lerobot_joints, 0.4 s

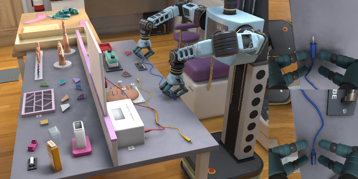R joints 93 98 -105 119 -98 73 -156, 376 -425 800, 11 2 -99, 99 -3 11, 18, tips 19 -17 109, 19 18 109, -19 17 109, -19 -18 109. L joints 110 34 -124 122 -93 61 83, 394 101 799, 11 -2 -99, 99 -3 11, 19, tips 19 18 109, 19 -18 109, -19 -18 109, -19 18 109. Torso joints 598. Base. Camera 936 1321 1561, -24 -85 -47, -96 29 -4
{"right_j1.pos": 93.1, "right_j2.pos": 97.5, "right_j3.pos": -105.3, "right_j4.pos": 118.5, "right_j5.pos": -97.8, "right_j6.pos": 73.2, "right_j7.pos": -156.3, "right_grip.pos": 16, "right_thumb_x.pos": 18.6, "right_thumb_y.pos": -17.1, "right_thumb_z.pos": 109.3, "right_index_x.pos": 18.6, "right_index_y.pos": 17.5, "right_index_z.pos": 108.9, "right_middle_x.pos": -18.6, "right_middle_y.pos": 17.5, "right_middle_z.pos": 108.8, "right_ring_x.pos": -18.6, "right_ring_y.pos": -17.7, "right_ring_z.pos": 109.0, "left_j1.pos": 110.3, "left_j2.pos": 34.3, "left_j3.pos": -123.5, "left_j4.pos": 121.5, "left_j5.pos": -93.1, "left_j6.pos": 61.1, "left_j7.pos": 82.6, "left_grip.pos": 17, "left_thumb_x.pos": 18.5, "left_thumb_y.pos": 17.6, "left_thumb_z.pos": 108.9, "left_index_x.pos": 18.6, "left_index_y.pos": -17.5, "left_index_z.pos": 109.2, "left_middle_x.pos": -18.6, "left_middle_y.pos": -17.8, "left_middle_z.pos": 108.8, "left_ring_x.pos": -18.6, "left_ring_y.pos": 18.2, "left_ring_z.pos": 108.8, "t1.pos": 598.0, "forward.pos": 0.0, "left.pos": 0.0, "turn_left.pos": 0.0}

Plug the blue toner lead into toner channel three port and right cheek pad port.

{"right_j1.pos": 92.3, "right_j2.pos": 97.2, "right_j3.pos": -105.9, "right_j4.pos": 118.2, "right_j5.pos": -98.4, "right_j6.pos": 71.8, "right_j7.pos": -156.2, "right_grip.pos": 3, "right_thumb_x.pos": 18.6, "right_thumb_y.pos": -8.8, "right_thumb_z.pos": 108.8, "right_index_x.pos": 18.6, "right_index_y.pos": 9.5, "right_index_z.pos": 108.9, "right_middle_x.pos": -18.6, "right_middle_y.pos": 9.5, "right_middle_z.pos": 108.8, "right_ring_x.pos": -18.6, "right_ring_y.pos": -10.0, "right_ring_z.pos": 108.7, "left_j1.pos": 109.3, "left_j2.pos": 33.9, "left_j3.pos": -124.0, "left_j4.pos": 121.2, "left_j5.pos": -94.2, "left_j6.pos": 60.5, "left_j7.pos": 83.1, "left_grip.pos": 4, "left_thumb_x.pos": 18.5, "left_thumb_y.pos": 9.3, "left_thumb_z.pos": 108.9, "left_index_x.pos": 18.6, "left_index_y.pos": -10.0, "left_index_z.pos": 108.9, "left_middle_x.pos": -18.6, "left_middle_y.pos": -9.8, "left_middle_z.pos": 108.7, "left_ring_x.pos": -18.6, "left_ring_y.pos": 10.2, "left_ring_z.pos": 108.8, "t1.pos": 598.0, "forward.pos": 0.0, "left.pos": 0.0, "turn_left.pos": 0.0}
